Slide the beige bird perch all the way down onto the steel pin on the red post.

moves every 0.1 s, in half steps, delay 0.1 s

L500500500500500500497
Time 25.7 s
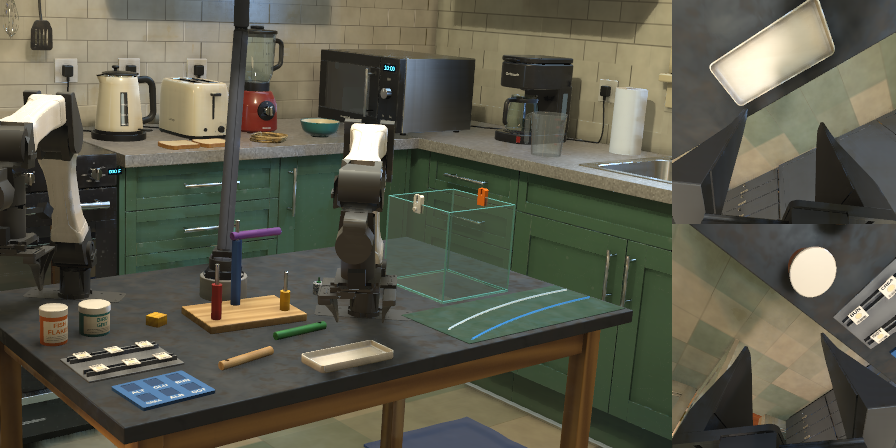C513 R369631675501600502600499495075 L517637668500600501600500495075

L486502501500504500500
L465506501498508500493
L438508496496518499500
L414506491492530500492
L396506488488540502500
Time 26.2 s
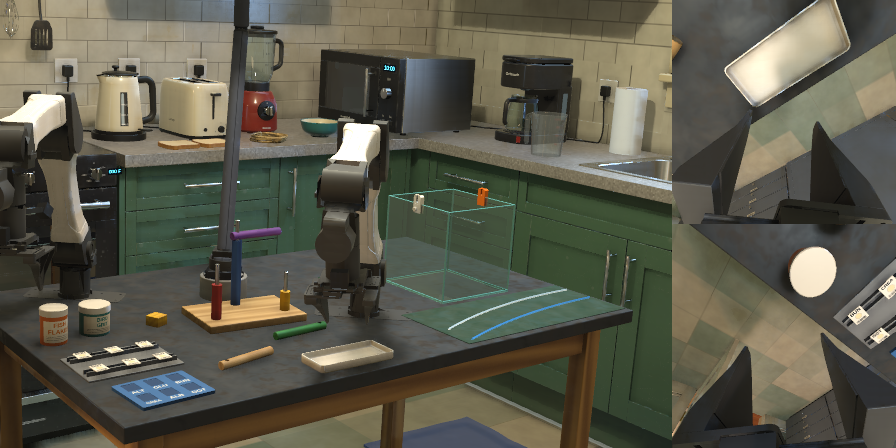C513 R369631675501600502600499495075 L508637668500600499599500487057

L385506486487548505492
L377508488487550505500
L374510491489552506500
L382514491491548506500
L390520491491542506500
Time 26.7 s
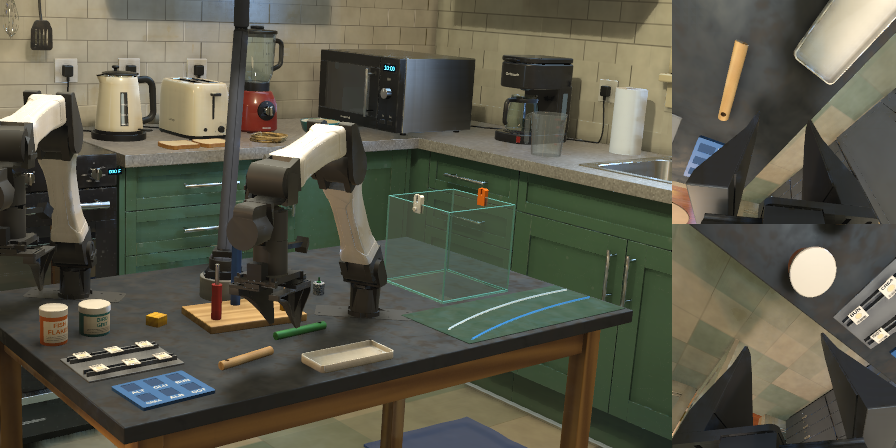C513 R369631675501600502600499495075 L480639666493599489586501449049

L405528495493530505500
L424534497497518505500
L442534495498510502500
L458528494498504498500
L473520495
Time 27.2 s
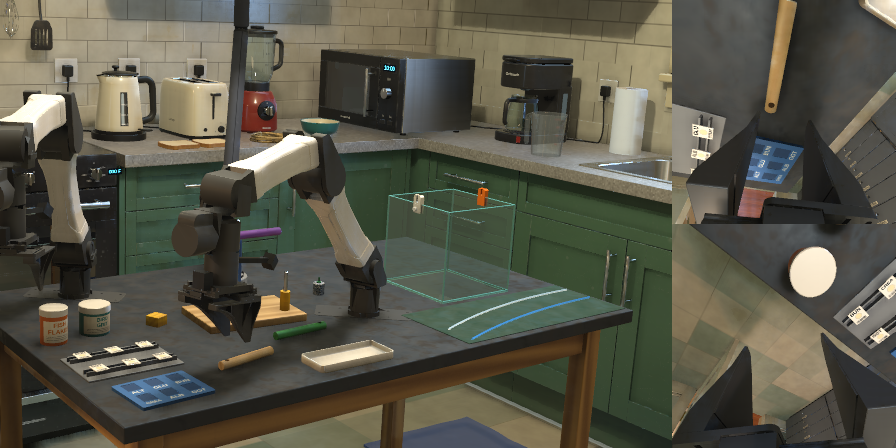C513 R369631675501600502600499495075 L461645665488598487575500434049

hold
hold
hold
L493512495498498509495
L491522496495496517491
L490534502497496517500
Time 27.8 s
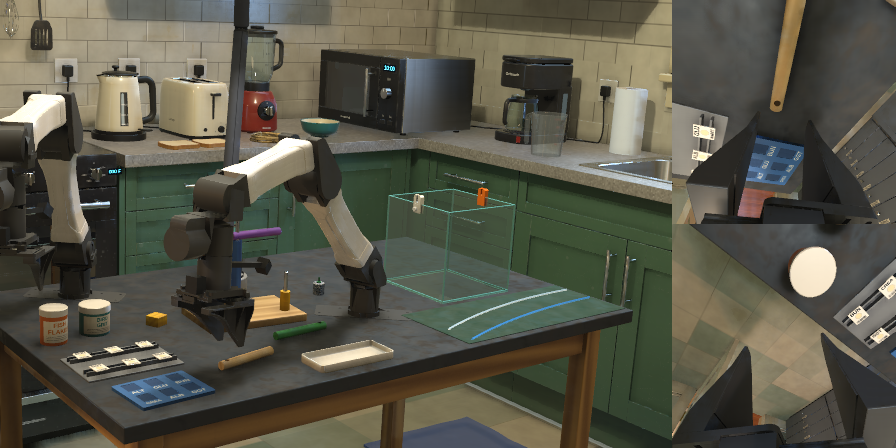C513 R369631675501600502600499495075 L459647664487598485576500435047

L496536501496496513500
L500534498498496509500
L502526500499498504500
L502512498
L502506498500498502482
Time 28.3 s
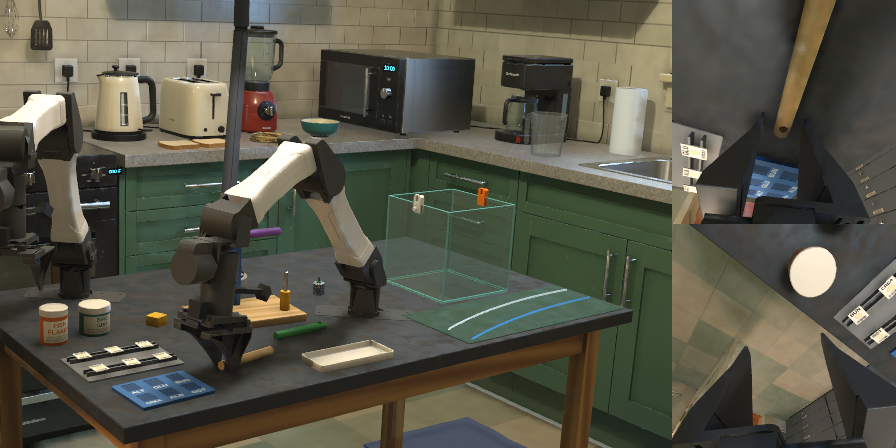C513 R369631675501600502600499495075 L458657665480597485576506436040

L500506498
hold
hold
L499506496498500502478
hold
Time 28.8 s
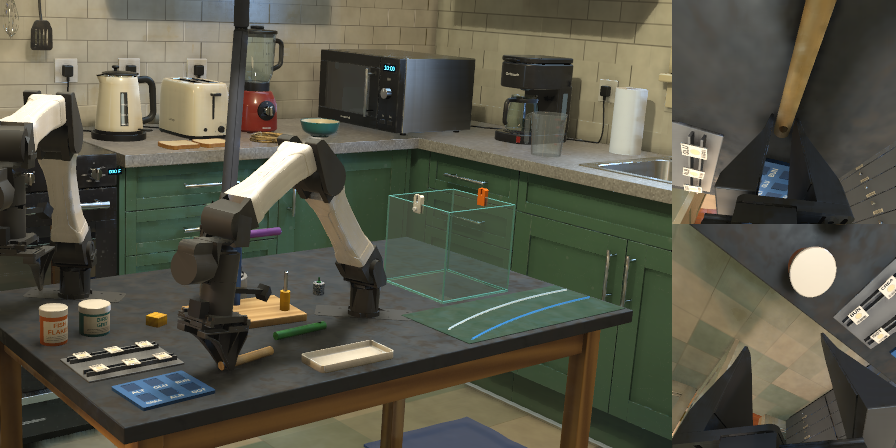C513 R369631675501600502600499495075 L458657665480597485577506436022

hold
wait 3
L500476498
L498444500498500502500
L490416520496506503500
L481400547495514505500
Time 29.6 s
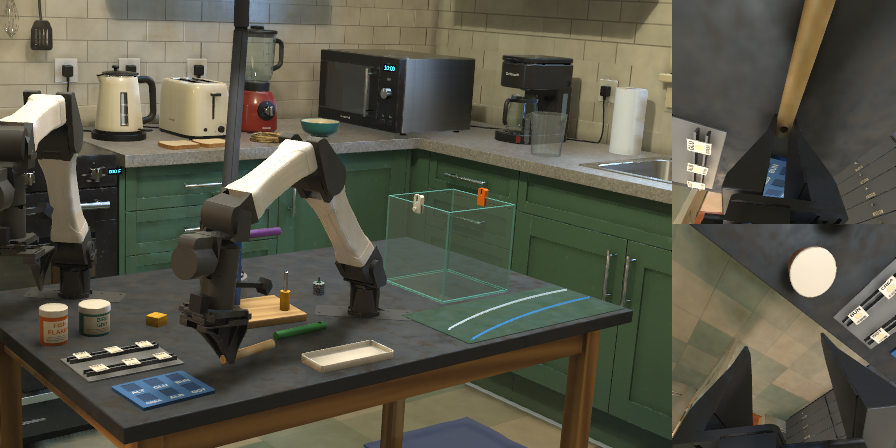C513 R369631675501600502600499495075 L458653666481597487576506436015

L476406582497522505500
L477422607498526502500
L482436624502530500500
L484440624502532500500
L483436618502530502500
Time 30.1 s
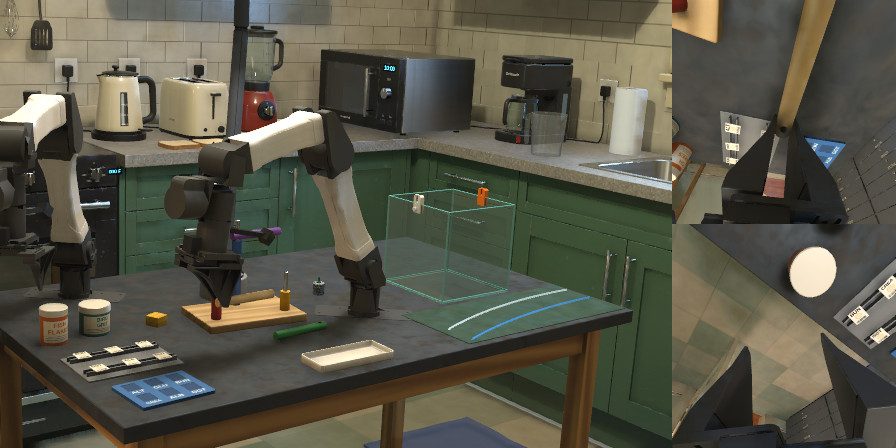C513 R369631675501600502600499495075 L452634688477597490562507422015

L480434614500526502500
L487438609500520502500
L493452597500514500500
L496478582500508498500
L498502570502504498500
